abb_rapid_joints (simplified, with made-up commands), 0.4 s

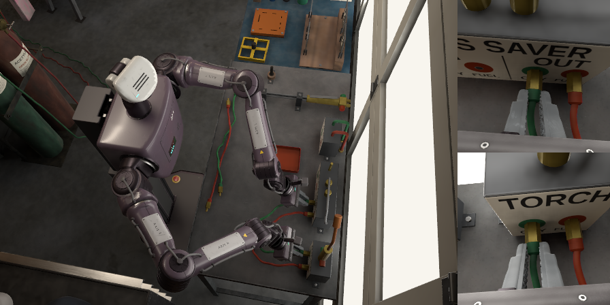R joints 100 51 -123 99 -37 -25 -49, 621 -256 56, 61 -1 -79, 0 -100 1, 13. L joints 99 -6 -123 73 -53 -19 -10, 620 -61 57, 61 0 -80, -1 -100 -1, 13. Torso joints 731. Base. Camera 525 -598 1493, -14 43 -89, 98 19 -7
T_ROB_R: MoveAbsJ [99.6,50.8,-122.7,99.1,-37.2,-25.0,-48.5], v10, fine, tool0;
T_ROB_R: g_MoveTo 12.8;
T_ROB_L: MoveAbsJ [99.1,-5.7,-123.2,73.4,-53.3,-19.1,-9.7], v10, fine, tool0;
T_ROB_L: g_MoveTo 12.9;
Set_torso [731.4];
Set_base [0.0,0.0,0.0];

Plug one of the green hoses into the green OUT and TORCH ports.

T_ROB_R: MoveAbsJ [99.4,50.7,-122.5,98.8,-36.9,-24.7,-48.5], v10, fine, tool0;
T_ROB_R: g_MoveTo 28.8;
T_ROB_L: MoveAbsJ [99.2,-5.7,-123.2,73.0,-53.4,-18.7,-10.0], v10, fine, tool0;
T_ROB_L: g_MoveTo 30.2;
Set_base [-1.1,0.1,0.0];
